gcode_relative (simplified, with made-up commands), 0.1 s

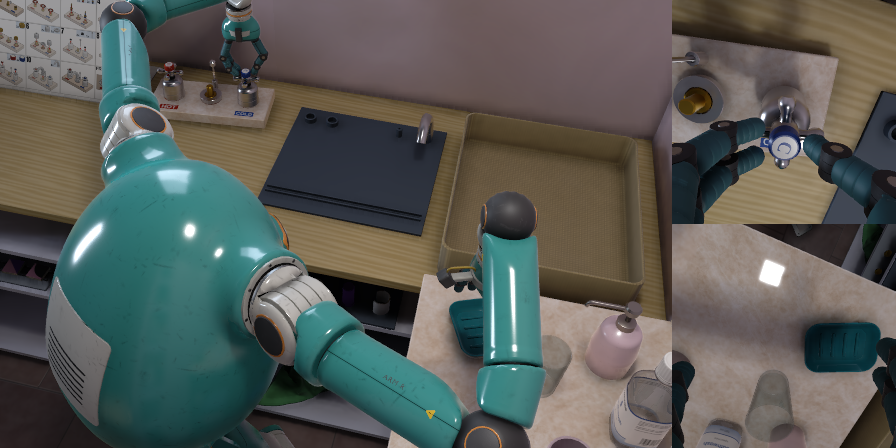R 303 -382 254, 0 1 -100, 50 87 0, 126, tips 0 -75 146, 12 74 147, -12 74 147. L 510 554 133, 0 -1 -100, 72 -69 1, 27, tips 0 22 146, 12 -22 147, -12 -22 146. Base. Camera -314 -738 1187, 45 51 -73, 76 -65 1

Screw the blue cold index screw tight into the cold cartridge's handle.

T2 G91 G1 X-1.1 Y-0.2 Z-0.1 A-0.1 B0.0 C12.6 S27.2
